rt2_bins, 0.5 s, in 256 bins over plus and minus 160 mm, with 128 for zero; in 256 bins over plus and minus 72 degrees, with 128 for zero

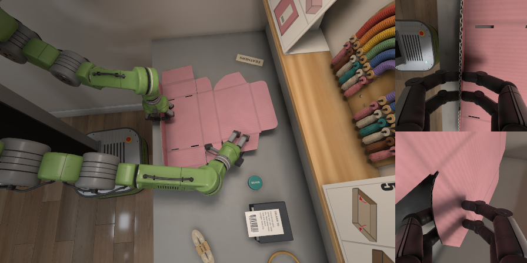R 781 -155 67, 65 60 -47, 16 51 85, 7, tips 18 -15 139, 18 8 137, -18 9 137, -18 -11 138. L 475 0 47, 1 0 -100, 100 -2 1, 0, tips 18 7 129, 18 -8 128, -18 -8 128, -18 7 128. Base. Camera 595 -369 799, 3 35 -94, 99 -14 -2

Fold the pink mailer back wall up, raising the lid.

0 129 128 127 127 126 126 159 128 113 124 128 150 127 128 150 127 128 98 122 128 128 128 129 128 128 254 128 128 128 128 128 128 128 128 128 128 128 128 128 128 128
